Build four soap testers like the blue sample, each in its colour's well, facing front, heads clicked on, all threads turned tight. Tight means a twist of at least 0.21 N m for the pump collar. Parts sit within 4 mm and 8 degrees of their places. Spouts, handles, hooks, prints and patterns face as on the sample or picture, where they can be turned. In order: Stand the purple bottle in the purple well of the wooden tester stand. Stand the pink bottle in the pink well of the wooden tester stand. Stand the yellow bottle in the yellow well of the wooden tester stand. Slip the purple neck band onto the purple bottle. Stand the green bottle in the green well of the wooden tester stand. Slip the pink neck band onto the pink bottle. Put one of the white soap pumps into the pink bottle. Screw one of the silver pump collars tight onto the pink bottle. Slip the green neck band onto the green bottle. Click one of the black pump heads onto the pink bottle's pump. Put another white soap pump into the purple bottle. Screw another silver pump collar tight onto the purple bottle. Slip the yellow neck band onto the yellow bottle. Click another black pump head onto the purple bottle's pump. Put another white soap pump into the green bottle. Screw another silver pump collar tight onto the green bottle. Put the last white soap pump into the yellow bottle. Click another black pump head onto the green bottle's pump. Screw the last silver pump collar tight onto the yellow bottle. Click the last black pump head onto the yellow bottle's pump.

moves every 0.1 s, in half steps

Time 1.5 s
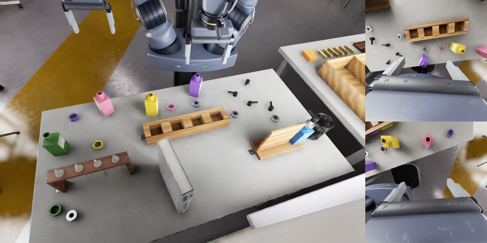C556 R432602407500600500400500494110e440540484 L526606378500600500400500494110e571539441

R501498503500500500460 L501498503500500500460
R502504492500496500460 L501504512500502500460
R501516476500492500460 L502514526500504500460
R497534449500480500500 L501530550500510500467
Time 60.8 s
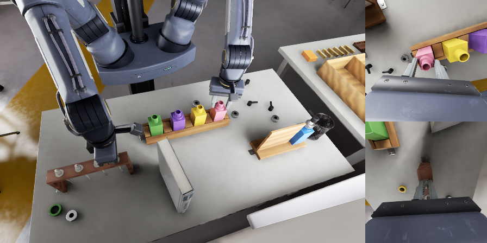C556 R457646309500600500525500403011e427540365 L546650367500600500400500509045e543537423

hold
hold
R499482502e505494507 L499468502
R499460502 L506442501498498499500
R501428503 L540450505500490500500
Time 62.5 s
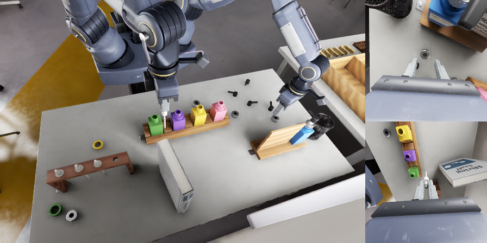C556 R495610332499600500525500403011e438530382 L612661371499600500418499443045e569560419

R599500566 L504520502
R601500567
R599500566
R599502566
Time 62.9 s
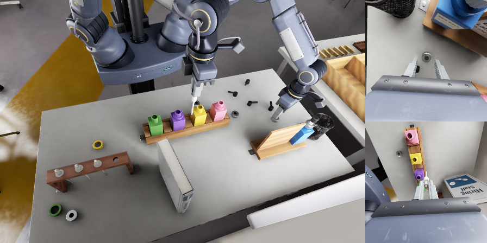C556 R520610349499600500524500403011e453533385 L613665371500600500419500441045e569562418

R599502566 L497498501
R595502564
R593504563
R574506549
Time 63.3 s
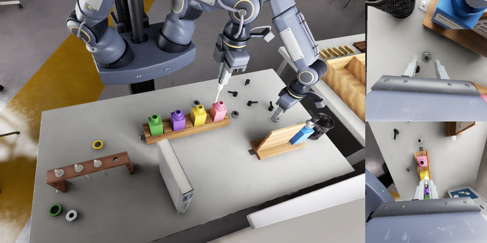C556 R542611363499600500525500403011e469540390 L613665371500600500419500441045e569562418

R553508536
R529508522
R512508511
hold
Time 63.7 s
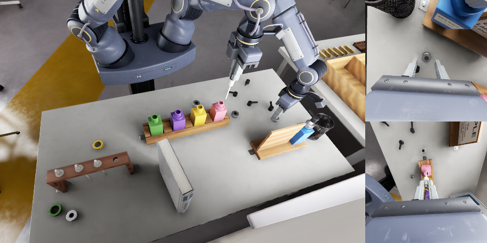C556 R550613368500600500524500403011e475545392 L613665371500600500419500441045e569562418

R499500502
hold
hold
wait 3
R493498501 L496496500
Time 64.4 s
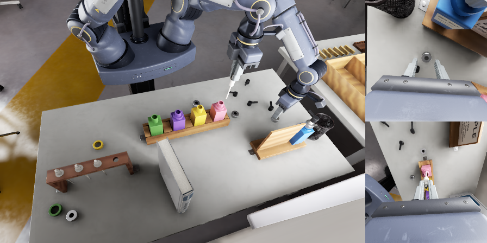C556 R550613368500600500525500403011e476545392 L613665371500600500419500441045e569562418

hold
hold
L497498501
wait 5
R484502496 L497512501
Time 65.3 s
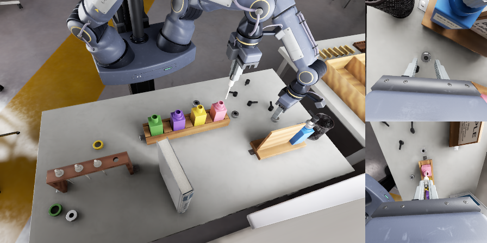C556 R550613368500600500525500403011e475545392 L613665370500600500419500441045e569561418

R471508492 L497526501
R474512494 L497536501
R487516498 L497536501
R497524501 L497530501
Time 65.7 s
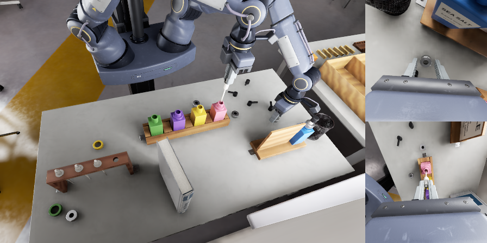C556 R546617367500600500525500403011e472542391 L613673371500600501419500441045e570566417

R497534501 L497516501498498499479
R496550503 L497504501
R495562502 L499500502500500500500
R497568501 L499498502
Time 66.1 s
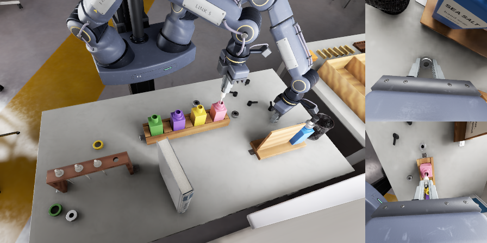C556 R546629367500600500525500403011e474545390 L613674370500600500420500440030e571567416

R498560499
R497550501
R497536501 L497498501500500500492
R497528501
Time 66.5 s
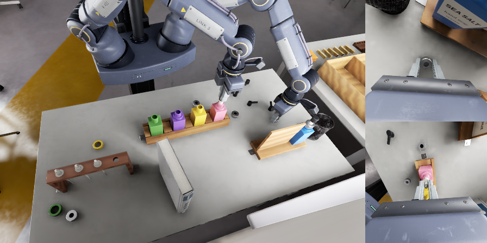C556 R546639367500600500525500403011e477548388 L613674370500600500420500440030e571567416

R497522501
R497516501
R497510501
R497506501
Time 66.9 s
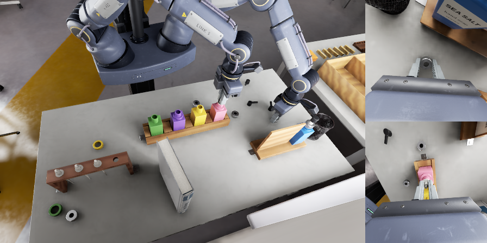C556 R546643367500600500525500403011e478550388 L613674370500600500420500440030e571567416

R497504501500500500513
Re506502505
hold
hold
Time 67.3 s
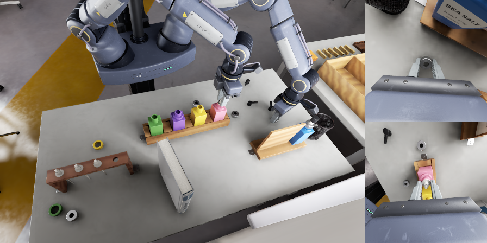C556 R546643367500600500525500403024e479550389 L613674370500600500420500440030e571567416

R497498501
hold
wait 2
R497470501500500500526 L497490501
R492442498500502500500 L497478501500498500500
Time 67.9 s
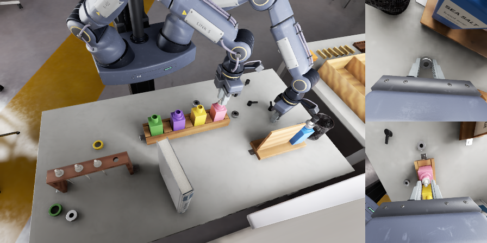C556 R546639366500600500524500403024e478549389 L613673370500600500420500440030e571567416

R463432481500508500500 L493446501500490500500
R431440458500514500500 L484416501500480500500
R410464443500518500500 L467400499500472500500
R399484435500522500500 L450394497500464500500
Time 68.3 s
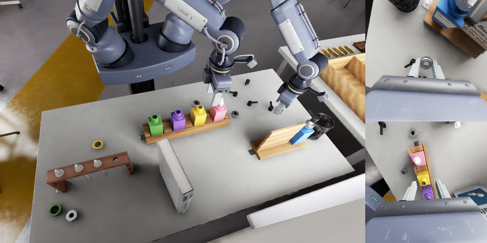C556 R534629359500600500516500401050e467540387 L610659370500600500428500430030e566556419

R394498430500524500500 L428402497500458500500
R393504432500526500500 L410418497500456500500
R397508434500526500500 L396440497502456501500
R396508431500528500500 L386454496502454501500
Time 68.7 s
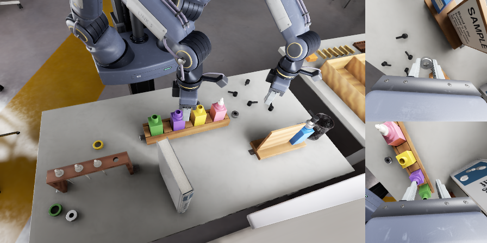C556 R508630342500600500494500400050e453535382 L588640369500600500459500409030e552541424

R397506434500528500500 L384466495500456500500
R395506433500528500500 L382470494500456500500
R393508432500530500500 L381472496500458500500
R397508434500532500500e466502483 L387476496500464500500
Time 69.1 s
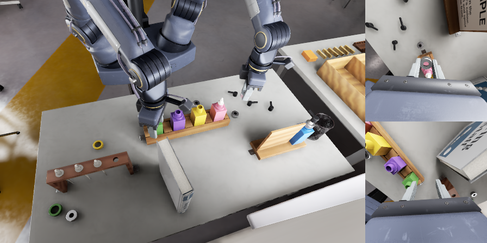C556 R486632327501600500472501404050e441533377 L563634368501600500489500401030e537531427

R399506435499532502500 L411484498499474502500
R396506431499530502500 L436492499501484503500
R398508432500530500500 L462500499502492501500
R399506435500532500500 L480504499500496500500
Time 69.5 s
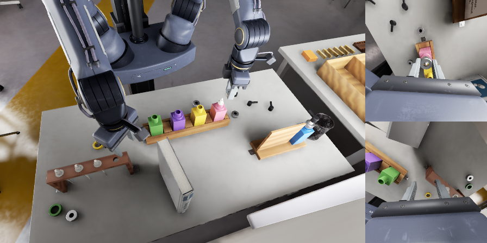C556 R463634312500600501450501414050e434535373 L551632367500600500500500400030e530529428

R395506433499532502500
R399506435497530501500
R398508432498530499500
R395508433500530500500
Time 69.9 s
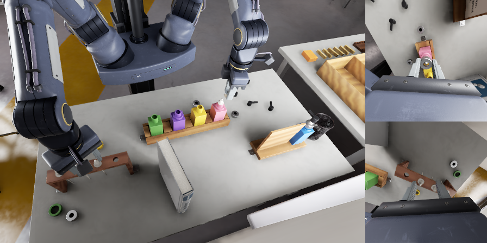C556 R441636296500600500431500428050e427539366 L550633367500600500500500400030e530529428

R397510434500528500500
R402514437499526502500
R406532438499526502500
R415552443498524499500
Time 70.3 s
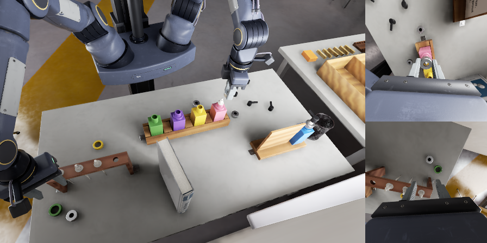C556 R419642282500600501418500443050e421550356 L550633367500600500500500400030e530529428

R427576454498522499500
R446592466497520501500
R472584484499516502500
R489566495499512502500
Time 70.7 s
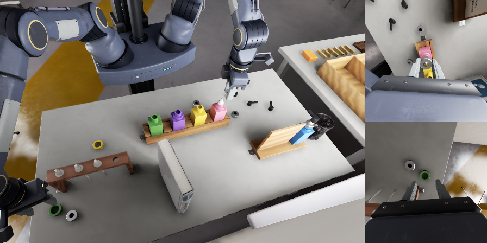C556 R409660276500600501411500455050e417565346 L550633367500600500500500400030e530529428

R498544499498506499500
R500526500498504499500
R499508502
R501500503
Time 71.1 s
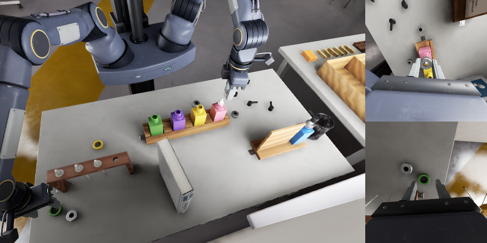C556 R409665275500600500409500458050e417569344 L550633367500600500500500400030e530529428

hold
hold
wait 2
R504498505 L503500504
hold
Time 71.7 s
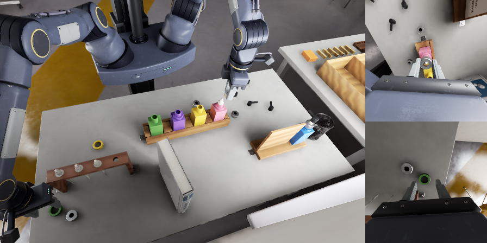C556 R409665275500600500410500457050e417569344 L550633367500600500500500400030e530529428

R503496504
hold
hold
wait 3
L487506503
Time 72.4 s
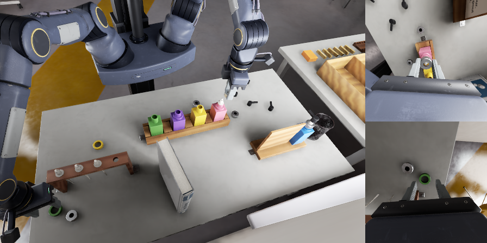C556 R409665275500600500410500457050e417569344 L550633367500600500500500400030e530529428

L474514502
L477530502
L488540501
L496534503
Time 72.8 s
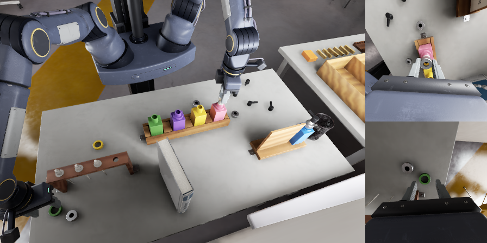C556 R409665275500600500410500457050e417569344 L546639367500600500500500400030e529530425

L499518502500498500500
L499508502500494500500
L501506503500490500500
L501504503500484500500
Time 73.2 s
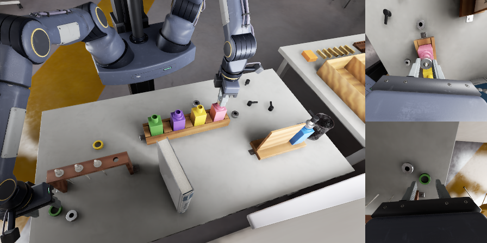C556 R409665275500600500410500457050e417569344 L546642367500600500504500400030e528531423

L501504503500476500500
L501504503498468499500
L501504503498460499500
L501502503500448500500
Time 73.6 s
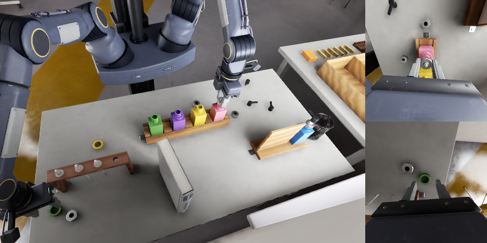C556 R409665275500600500410500457050e417569344 L546643367500600500528500404030e526532422

L501502503500438500500
L501502503500436500500
L501502503500434500500
L501502503500436500500
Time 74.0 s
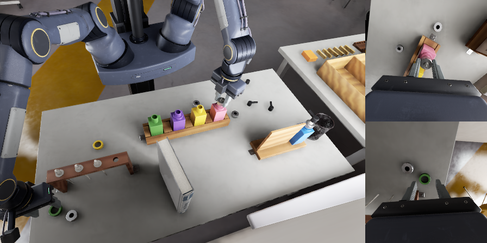C556 R409665275500600500410500457050e417569344 L546644367500600500569500428030e521532419

L499502502498438499500
L501502503498446499500
L501502503500458500500
L501500503500476500500
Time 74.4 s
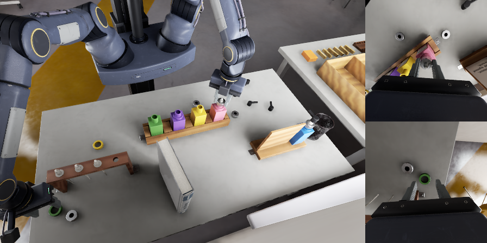C556 R409665275500600500410500457050e417569344 L546645367500600500591500458030e516533417

L501500503
hold
hold
L501500503
hold
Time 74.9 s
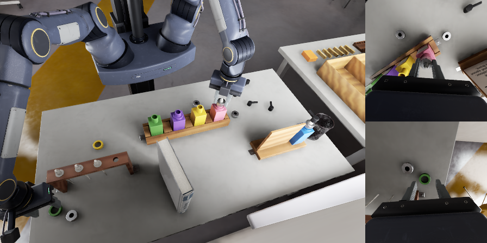C556 R409665275500600500410500457050e417569344 L546645367501600500593500464030e515533417

L501500503499508502500
L501500503499548502500
L501500503500594500500
L501502503500614500500
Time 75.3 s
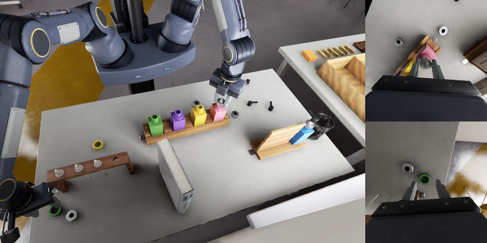C556 R409665275500600500410500457050e417569344 L546645367500600500575500433030e520533418

L501502503500614500500
L501502503500616500500
L501502503499618502500
L501502503499616502500
